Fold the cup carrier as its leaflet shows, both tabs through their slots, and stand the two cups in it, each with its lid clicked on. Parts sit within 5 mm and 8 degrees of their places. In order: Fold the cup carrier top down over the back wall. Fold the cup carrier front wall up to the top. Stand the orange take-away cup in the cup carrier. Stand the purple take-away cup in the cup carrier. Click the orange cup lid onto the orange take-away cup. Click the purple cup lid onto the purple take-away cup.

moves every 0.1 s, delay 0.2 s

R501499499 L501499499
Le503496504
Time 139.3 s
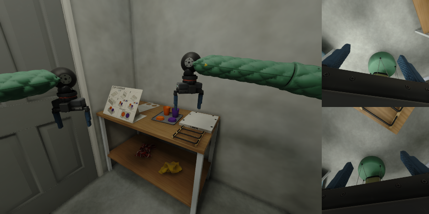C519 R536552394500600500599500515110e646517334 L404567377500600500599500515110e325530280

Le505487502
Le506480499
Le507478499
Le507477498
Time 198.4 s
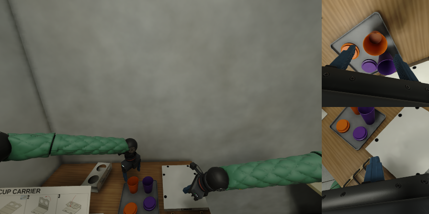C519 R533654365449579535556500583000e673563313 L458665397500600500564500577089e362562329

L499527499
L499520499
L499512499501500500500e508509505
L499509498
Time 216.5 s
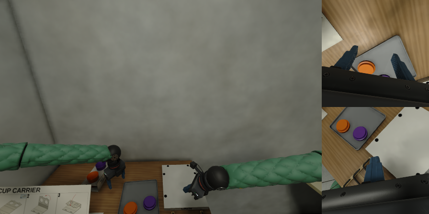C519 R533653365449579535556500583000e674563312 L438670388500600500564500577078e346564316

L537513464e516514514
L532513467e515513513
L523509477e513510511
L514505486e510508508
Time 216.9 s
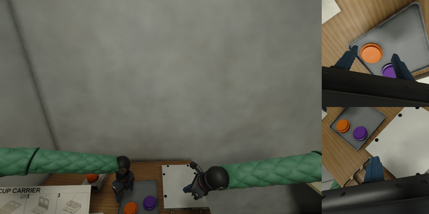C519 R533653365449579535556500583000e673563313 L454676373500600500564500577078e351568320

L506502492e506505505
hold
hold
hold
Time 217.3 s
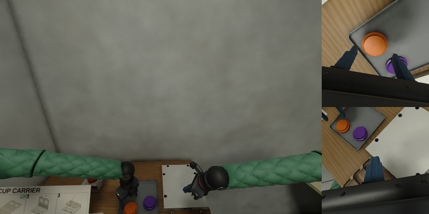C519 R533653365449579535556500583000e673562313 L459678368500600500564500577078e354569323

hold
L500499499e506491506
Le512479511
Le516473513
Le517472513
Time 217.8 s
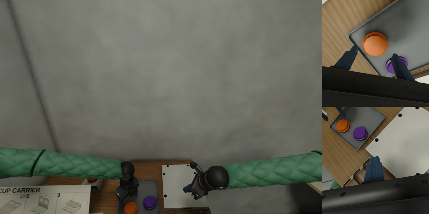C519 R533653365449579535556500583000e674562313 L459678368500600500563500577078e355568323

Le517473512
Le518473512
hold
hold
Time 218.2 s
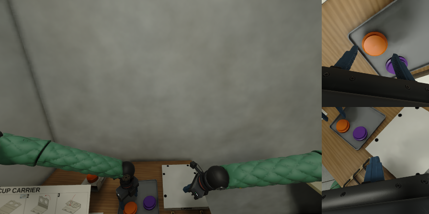C519 R533653365449579535556500583000e673562313 L459678368500600500564500577078e360555327

hold
L499498499
hold
hold
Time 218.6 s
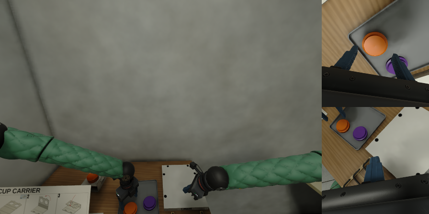C519 R533654365449579535556500583000e673563313 L459679368500600500564500577078e363552329

L500503499
L499509498e499519501
L499517498e496532499
L498523498
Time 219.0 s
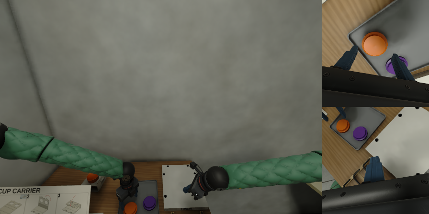C519 R533654365449579535556500583000e673563313 L459680368500600500564500577078e363552329

L499522498501499500500
L500514499
L500511497
L500508498
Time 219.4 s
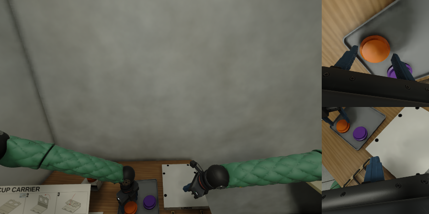C519 R533652365449579535556500583000e674562312 L459687368500600500563500578078e362560328

hold
L499501499
hold
L499499499
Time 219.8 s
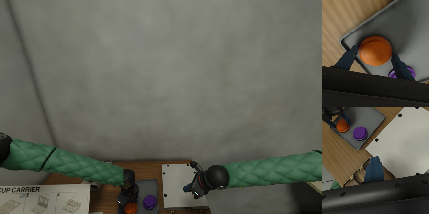C519 R533652365449579535556500583000e673562312 L459690367500600500563500578078e362563329

L500498499500500500474
hold
L499499499
hold
L499499499
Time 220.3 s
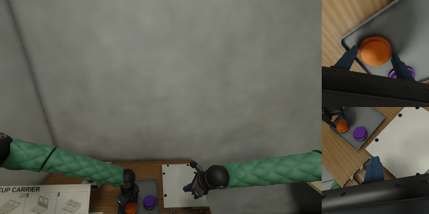C519 R533652365449579535556500583000e674562312 L459690367500600500563500578070e362563329

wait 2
L499494499
L499487499
L499475499
L499465499e495483496
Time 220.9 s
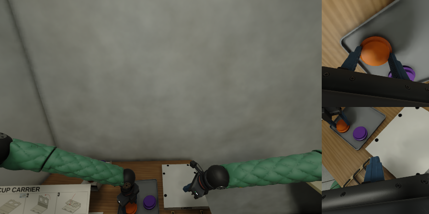C519 R533652365449579535556500583000e673562312 L459689367500600500563500578062e362563329

L496454502500501499500e493476493
L490451506e490473490
L478459516e488479488
L467472525e486488487
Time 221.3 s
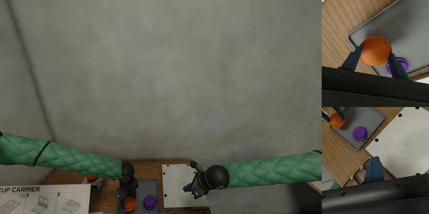C519 R533652365449579535556500583000e674562312 L459676368500600501563499577062e359555326

L459485531e487497488
L457494532
L456497533
L456498534
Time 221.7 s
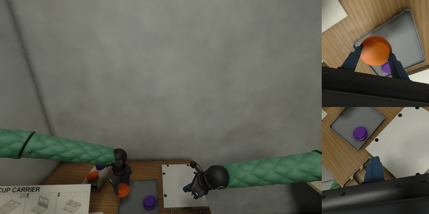C519 R533652365449579535556500583000e673562313 L447664377501600500563500577062e352548320

L456498534e496506497
L457499533
L457498533
L457499533
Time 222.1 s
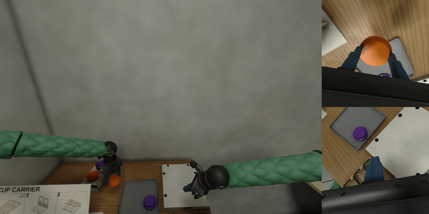C519 R533652365449579535556500583000e674562312 L430664392501600500564500577062e347549315

L457499533e503509504
L457500532
L461498530
L467499524
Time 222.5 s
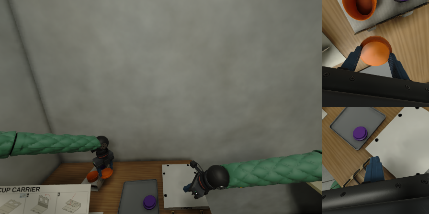C519 R533652365449579535556500583000e674562312 L412664406501600500563500577062e345551313

L476498517
L485499509
L493498503
hold
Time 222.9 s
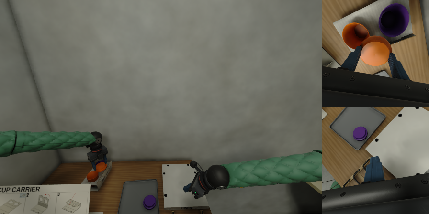C519 R534652365449579535556500583000e674562312 L399664416501600500563499577062e345554314

hold
L500499499
hold
hold
hold
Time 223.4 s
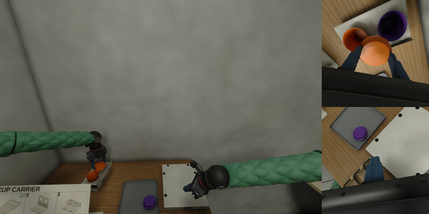C519 R534652365449579535556500583000e674562312 L397663418501600500563499577062e345554314

L500499499
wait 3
Re494495509 L496500495e504502505
L492501490
L484502483
L479506477
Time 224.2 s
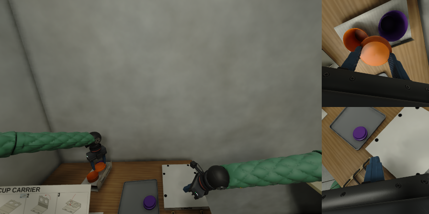C519 R533653365449579535556500583000e674563312 L397666417500600500563500577062e345556313

L480508478
L486512484
L493514491e503508504
L497512496e507507509
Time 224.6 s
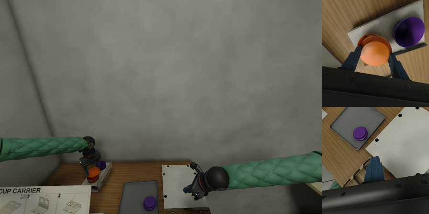C519 R534654365449579535556500583000e674563313 L390669409501600501563499577062e339556307

L500511499e508509510
L500511499
L500510498500500501500
L500512498
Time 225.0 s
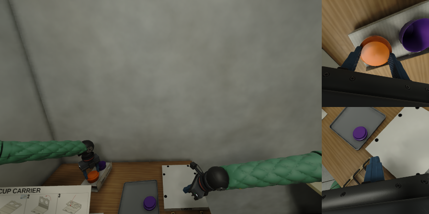C519 R534654365449579535556500583000e674563313 L388674408500600500563500577062e339558307

L500513498
L500512498
L499504498
L499496498
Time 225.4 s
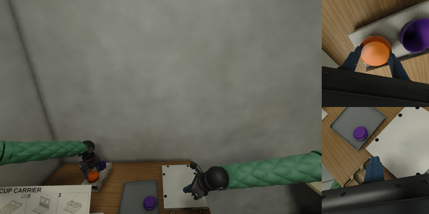C519 R533654366449578535556500583000e673563314 L388675410500600500563500577062e339559309

L500487498
L500481498
L500483497
L500491497
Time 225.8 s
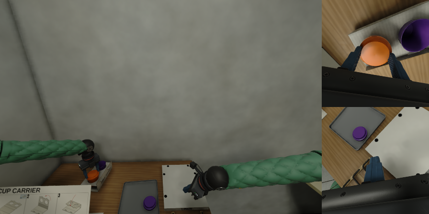C519 R534654365449579535556500583000e674562312 L389672408500600500563500577062e339558306

hold
hold
hold
hold
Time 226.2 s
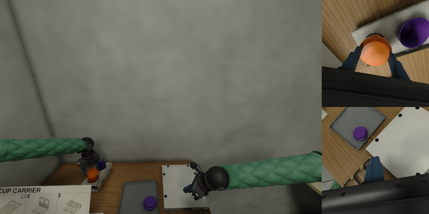C519 R534653365449579535556500583000e674563313 L389669408500600500563500577062e338556306

hold
hold
L499505498e507506509
L499512499e508509510
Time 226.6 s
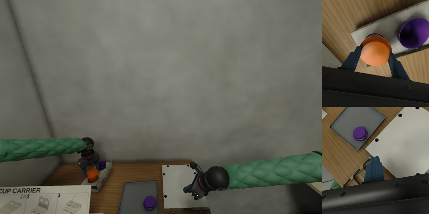C519 R534653365449579535556500583000e674563312 L389669408500600500563500577062e338556306

L500514499e508512510
L500510499500500500514e506510507
L500504499e506506507
hold
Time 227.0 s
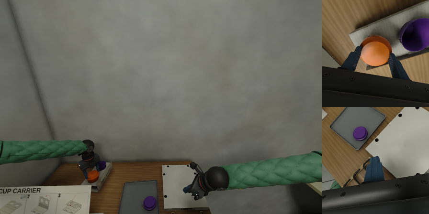C519 R534654365449579535556500583000e674562313 L389674408500600500563500577062e339558307

L500500498
L500498498
L499492499
L502486499
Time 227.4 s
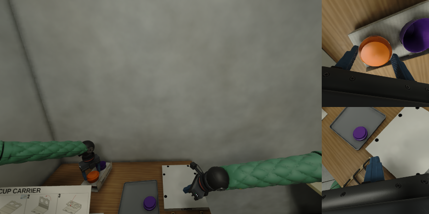C519 R534654365449579535556500583000e674563313 L389675408500600500563500577076e339559307

L514482494
L529483489
L544487485e512493513
L551494483e517496519
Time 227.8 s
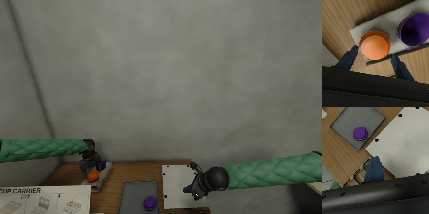C519 R534654365449579535556500583000e674563312 L392670407500600500563500577076e339557307

L555498482e519500521
L554499482e519500520
L554499482e521502522
L554499481e522502522
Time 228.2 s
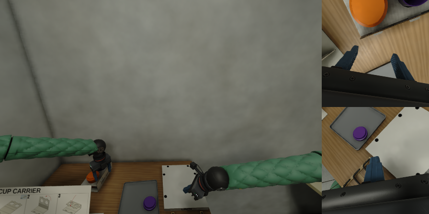C519 R533654365449579535556500583000e674563313 L413668400499600500563500577076e342553311

L556500481500500499500e525503524
L554503481e526505524
L554503482e528506525
L554505481e531506526
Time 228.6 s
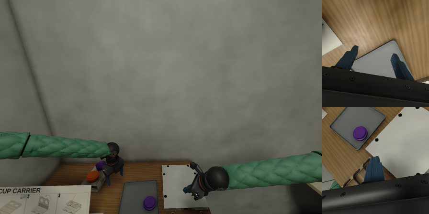C519 R533654365449579535556500583000e674563313 L435668393500600500563500577076e350552319

L554509481e534510527
L553510482e536512527
L552511482e535514525
L552513482e538516525
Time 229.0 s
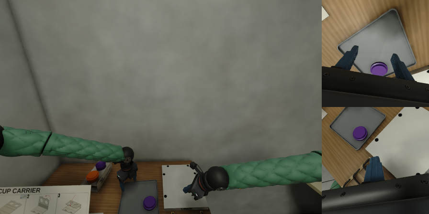C519 R533654365449579535556500583000e673563313 L458671386500600500563500577076e361553328

L548513483e536518522
L543510485e535514520
L532508488
L520504492
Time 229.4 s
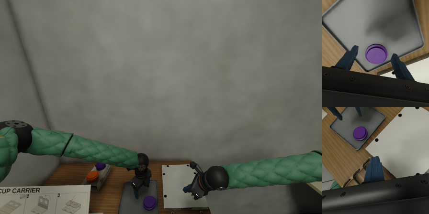C519 R533653365449579535556500583000e673562313 L478676379500600500563500577076e375556337

L509503495
hold
hold
hold
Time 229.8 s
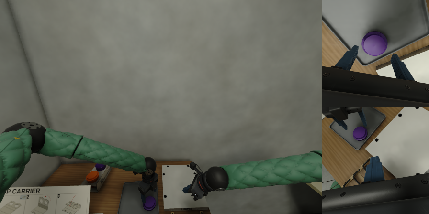C519 R533654365449579535556500583000e673563313 L486679376500600500563500577076e382560341

L499503499
L499509499
L499517498
L499522498e509518504
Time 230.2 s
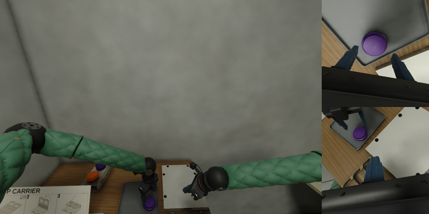C519 R533654365449579535556500583000e673563313 L486680376500600500563500577076e382560341

L499521497e509516504
L499516498
L498511498
L499507499
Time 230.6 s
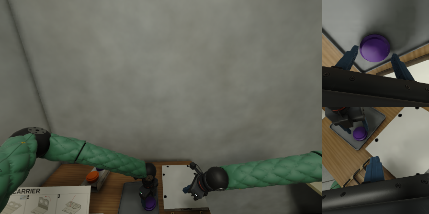C519 R533654365449579535556500583000e673562313 L486689376500600500563500577076e384565342

L499504499
hold
hold
hold
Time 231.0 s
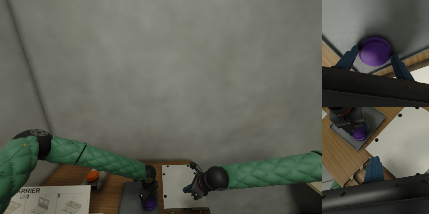C519 R533654365449579535556500583000e673563313 L485692376500600500563500577076e384568342

hold
hold
L499498499
hold
L499498498
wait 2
L500499499500500500476
hold
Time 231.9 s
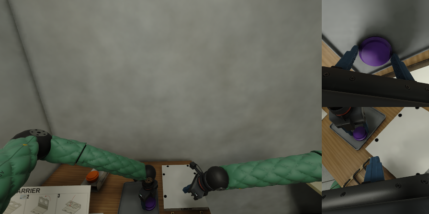C519 R533654365449579535556500583000e673563313 L485692376500600500563500577076e384568342

hold
L499498499
L499497499
L499493499
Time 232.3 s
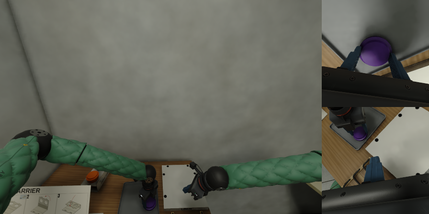C519 R533654365449579535556500583000e673563313 L485692376500600500563500577064e384568342

L499487499
L499476499e499488500
L498465499e498482499
L495454501e492474496
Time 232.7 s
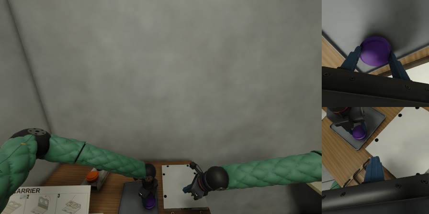C519 R533654365449579535556500583000e673563313 L485689376500600500563500577063e384567342

L489451503e488475493
L475459510e479481488
L462472515e475487485
L453484520e473494484
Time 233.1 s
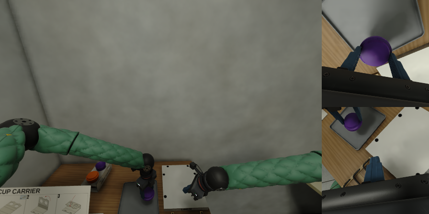C519 R533654365449579535556500583000e673562313 L482671377500600500564500577063e379555339

L449493522e474501484
L449498521e475504484
L449499521e478505485
L450498520e479505485
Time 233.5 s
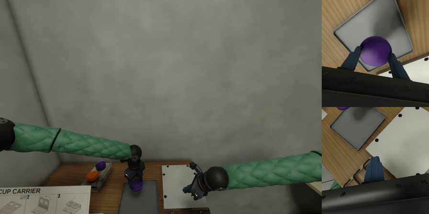C519 R533654365449579535556500583000e673563313 L464666386500600500563500577063e367551332

L449498521e481505486
L449499521e483506487
L449499521e486507489
L449499521e487508490
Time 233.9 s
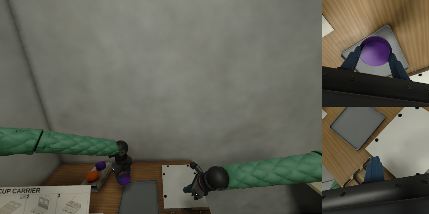C519 R533654365449579535556500583000e673563313 L443665395500600500564500577063e357551324

L449498521e489508491
L450498521e491507492
L450500520e493509494
L449498522
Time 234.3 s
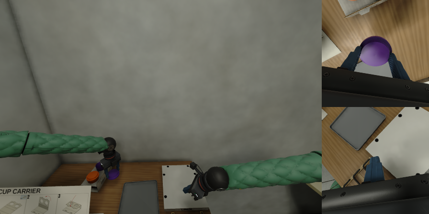C519 R533654365449579535556500583000e674562313 L423666404500600500564500577063e350552318

L449498521
L448499521
L450498520e500511501
L456499517e502508502
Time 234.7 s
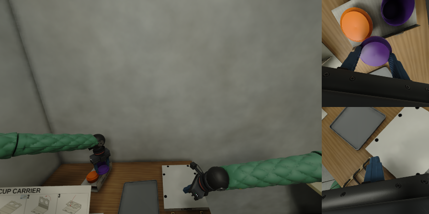C519 R534654365449579535556500583000e674563312 L402666413500600500563500577063e345555314

L462498515e504510505
L473499510e505510506
L483498507e506507506
L493498503
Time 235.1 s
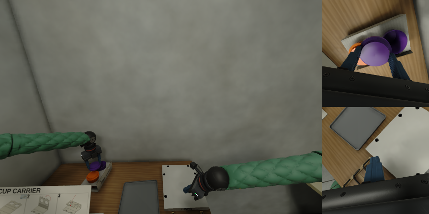C519 R534654365449579535556500583000e674563312 L385665421500600500563500577063e343557312

hold
L500498499
hold
L500499499
L502500503
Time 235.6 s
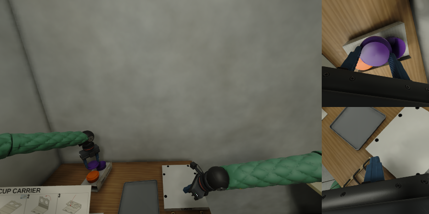C519 R534654365449579535556500583000e674563312 L383665422500600500563500577063e343558312

L506501508
L513502516
L517505522
L516509520
L512513514
